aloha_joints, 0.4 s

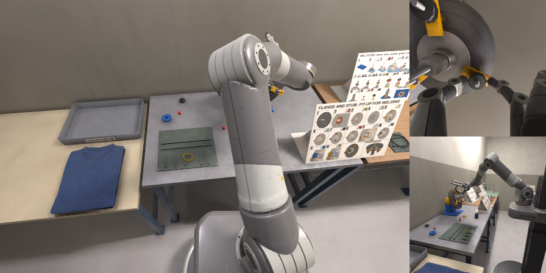R joints -23 46 -59 103 111 62 -153, 822 -151 1173, 90 10 -42, 33 45 83, 43, tips 0 -34 176, 30 123 158, 0 32 178, -30 125 157. Torso joints 835. Base. Head 0 54. Camera 13 156 1695, 59 0 -81, 0 -100 0
[-0.410, 0.811, -1.021, 1.801, 1.942, 1.081, -2.673, 0.28, 0.000, -0.034, 0.176, 0.030, 0.123, 0.158, 0.000, 0.032, 0.178, -0.030, 0.125, 0.157, 0.835, 0.000, 0.000, 0.000, -0.001, 0.940]

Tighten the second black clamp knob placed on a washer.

[-0.393, 0.790, -0.989, 1.803, 1.946, 1.058, -2.494, 0.11, 0.000, -0.009, 0.167, 0.030, 0.116, 0.164, 0.000, -0.005, 0.163, -0.030, 0.117, 0.164, 0.835, 0.000, 0.000, 0.000, -0.001, 0.940]
